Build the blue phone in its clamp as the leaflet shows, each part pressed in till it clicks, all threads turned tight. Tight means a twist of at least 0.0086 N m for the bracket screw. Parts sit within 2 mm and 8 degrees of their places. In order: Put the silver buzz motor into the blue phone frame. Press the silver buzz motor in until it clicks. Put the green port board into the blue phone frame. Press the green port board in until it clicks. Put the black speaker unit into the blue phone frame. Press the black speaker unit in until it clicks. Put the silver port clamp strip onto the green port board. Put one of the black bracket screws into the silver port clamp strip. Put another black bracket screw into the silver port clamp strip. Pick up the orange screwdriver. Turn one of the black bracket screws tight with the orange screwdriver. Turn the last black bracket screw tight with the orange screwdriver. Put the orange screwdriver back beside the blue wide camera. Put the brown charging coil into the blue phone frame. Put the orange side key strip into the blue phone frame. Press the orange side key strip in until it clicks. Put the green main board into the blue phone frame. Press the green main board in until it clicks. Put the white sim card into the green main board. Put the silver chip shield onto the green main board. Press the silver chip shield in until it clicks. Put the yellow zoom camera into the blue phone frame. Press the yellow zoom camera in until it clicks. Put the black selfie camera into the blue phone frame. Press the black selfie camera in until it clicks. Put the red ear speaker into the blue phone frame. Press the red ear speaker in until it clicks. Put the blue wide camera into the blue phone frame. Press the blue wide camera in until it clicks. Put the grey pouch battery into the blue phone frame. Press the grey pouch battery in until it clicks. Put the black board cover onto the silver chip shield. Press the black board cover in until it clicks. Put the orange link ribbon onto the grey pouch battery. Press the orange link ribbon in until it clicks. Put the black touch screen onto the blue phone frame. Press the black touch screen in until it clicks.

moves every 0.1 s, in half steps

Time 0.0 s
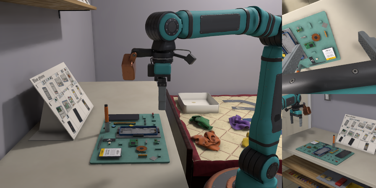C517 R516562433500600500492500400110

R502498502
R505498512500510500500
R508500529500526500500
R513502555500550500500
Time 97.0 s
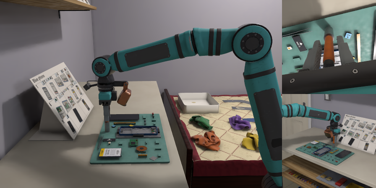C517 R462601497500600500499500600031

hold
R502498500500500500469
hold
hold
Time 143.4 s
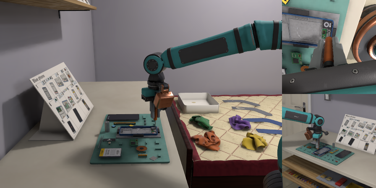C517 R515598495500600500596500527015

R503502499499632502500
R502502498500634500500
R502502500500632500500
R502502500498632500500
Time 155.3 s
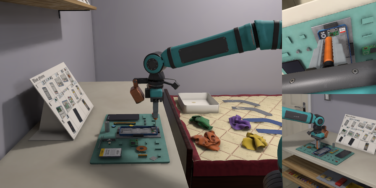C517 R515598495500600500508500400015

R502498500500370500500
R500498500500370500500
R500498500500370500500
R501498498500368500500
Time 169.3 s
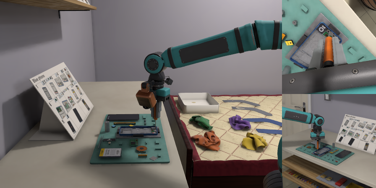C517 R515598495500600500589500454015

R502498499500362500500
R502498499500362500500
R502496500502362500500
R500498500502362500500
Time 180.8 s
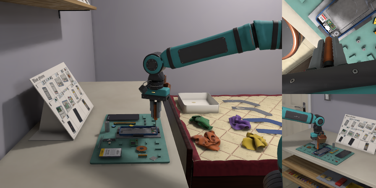C517 R515598495502600500406501535015

R502498499498366501500
R502498500499364502500
R502496498498364502500
R502498498500364502500
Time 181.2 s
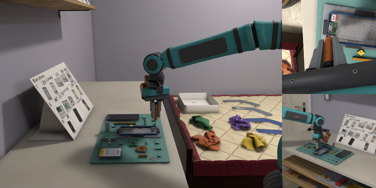C517 R515598495501600500407501464015

R501498498500364500500
R503498499500364500500
R500498500500364500500
R503496501498364501500
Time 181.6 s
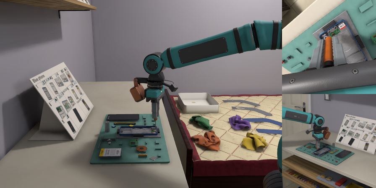C517 R515598495501600500474501404015

R502496499498364501500
R502498500498364500500
R500498500498364500500
R500498500498364500500
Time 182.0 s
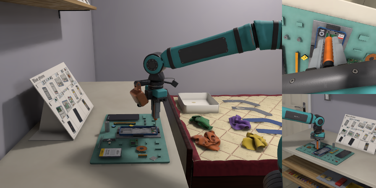C517 R515598495501600500553499415015

R501498498500364500500
R501498498500364500500
R502498499500364500500
R502498499500364500500
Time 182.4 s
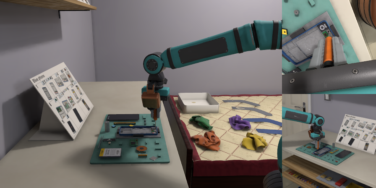C517 R515598495501600500598499482015

R502498499498364501500
R502496500498364500500
R500496500500364500500
R501498498500368500500
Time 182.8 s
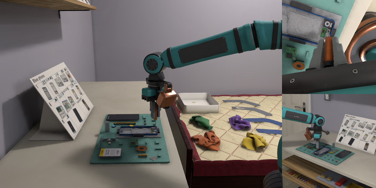C517 R515598495500600500580500560015

R501502498500404500500
R501508499501454499500
R502508499502526499500
R502504499502582499500
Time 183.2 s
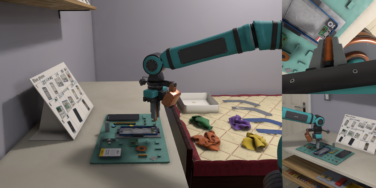C517 R515599495501600500566499575015

R503504500500618500500
R503504500500632500500
R503504499502634501500
R504504500502636501500
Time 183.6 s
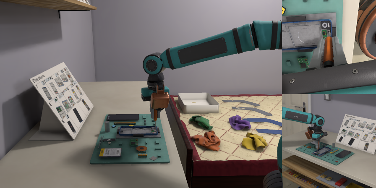C517 R515599495501600500598499517015

R504504501502636500500
R504504500500636500500
R502504500500636500500
R502504499501634502500
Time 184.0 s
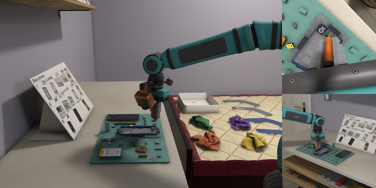C517 R515599495501600500574499432015

R502504499501630502500
R503504500501594501500
R503504499500550500500
hold
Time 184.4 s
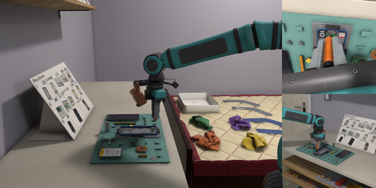C517 R515599495501600500531500405015

hold
hold
R503504499500486500500
R503504499502476501500
R503504499502476501500
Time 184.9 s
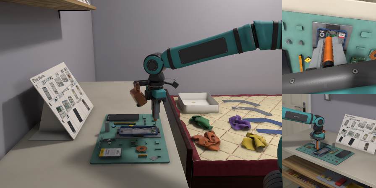C517 R515599495500600500536500407015

hold
R501498498
R501492498498490499500
R501490498498454499500
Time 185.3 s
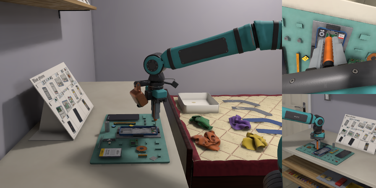C517 R515599495500600500542500409015

R502492501500412500500
R502494501500382500500
R503496500500370500500
R502496499500368500500
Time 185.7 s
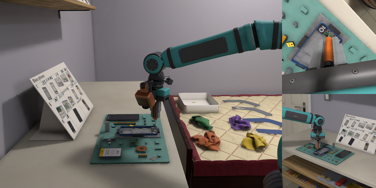C517 R515598495500600500587500450015

R502498499500368500500
R500498500500368500500
R500498500500368498500
R500498498500368498500
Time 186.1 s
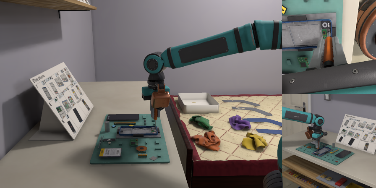C517 R515598495500600500598500518015

R501498498501368498500
R501500498500392500500
R501504498500434500500
R502508499500498500500
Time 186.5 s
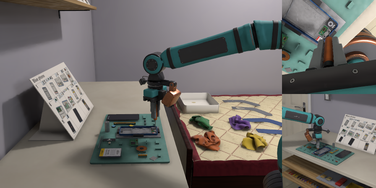C517 R515598495501600500558500581015

R502506499500562500500
R503502500500606500500
R503502500501628501500
R503502500502634501500
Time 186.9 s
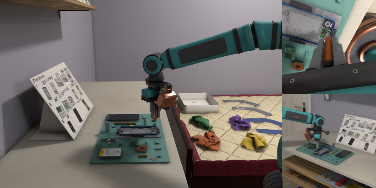C517 R515599495501600500590499544015

R503502499502634501500
R502502499500634502500
R502502500500634502500
R502502500500634502500
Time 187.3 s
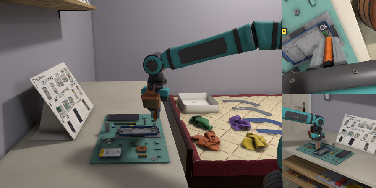C517 R515599495501600500597499475015

R502502499501632502500
R502502499500632500500
R501502499500608500500
R501502498500566500500
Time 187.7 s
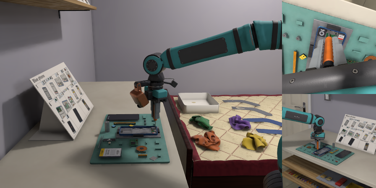C517 R515599495501600500542500409015

hold
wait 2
R503502499500500500500
hold
hold
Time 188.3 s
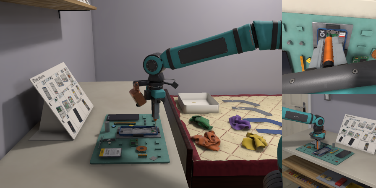C517 R515599495501600500530500405015

hold
R503502499500486500500
R503502499500474500500
R503502499500474500500
R503500499
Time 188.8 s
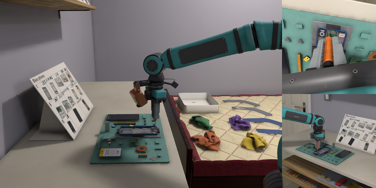C517 R515599495500600501540500408015

R503496499
R503490499500490500500
R503490499500454500500
R503490499499412502500
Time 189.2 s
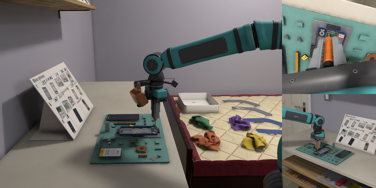C517 R515598495501600500548500412015

R501494498500380500500
R501496498500370500500
R500498500499368498500
R502498499499368498500
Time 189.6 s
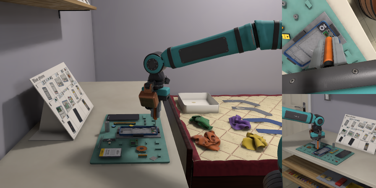C517 R515598495500600500595500469015

R502498499500368500500
R502496500500368500500
R502496500500368500500
R500498500500368500500
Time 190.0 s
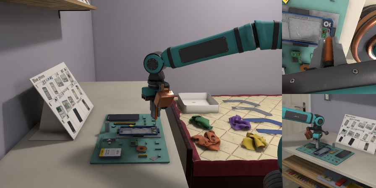C517 R515598495500600500588500547015

R501502498500392500500
R501506498500434500500
R502508499502498499500
R502504499500560500500
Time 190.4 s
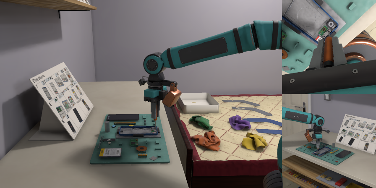C517 R515599495500600500558500581015

R502500499500606500500
R503500500500628500500
R503500500500634500500
R503500499500634500500
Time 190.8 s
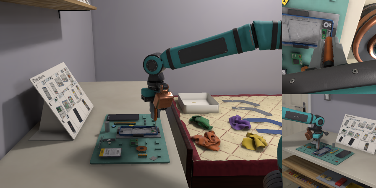C517 R515599495501600500597499526015

R502500499500634500500
R502500498500634500500
R504500497500634502500
R504500499501634502500
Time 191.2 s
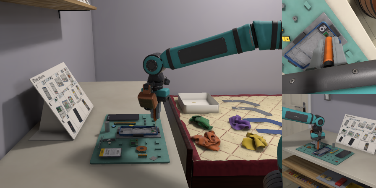C517 R515599495501600500585499448015

R503500498501634502500
R503500500500610500500
R503500500500566500500
hold
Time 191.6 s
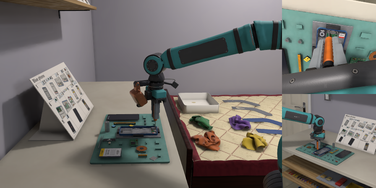C517 R515599495500600500537500407015

hold
hold
hold
R503500499501486498500
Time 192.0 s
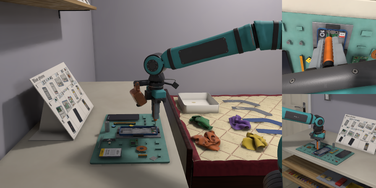C517 R515599495500600500531500405015

R503500499501474498500
R503500499501476498500
R503498499500486500500
R503494499
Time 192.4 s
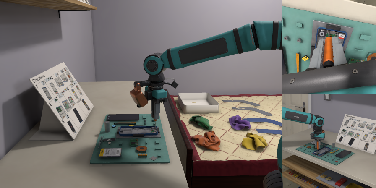C517 R515599495500600500542500409015

R503490499500490500500
R503488499500454500500
R503492499500412500500
R501496498500382500500
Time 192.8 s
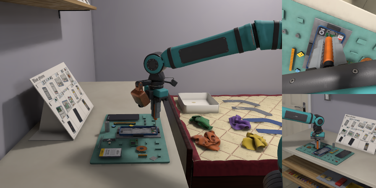C517 R515598495500600500562500422015

R500498500498372499500
R500498500499370498500
R500498500499368498500
R502496499500368500500
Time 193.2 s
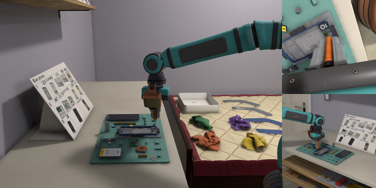C517 R515598495500600500598499479015

R502496498500368500500
R500496498500370500500
R501498498500368500500
R500502500500392500500
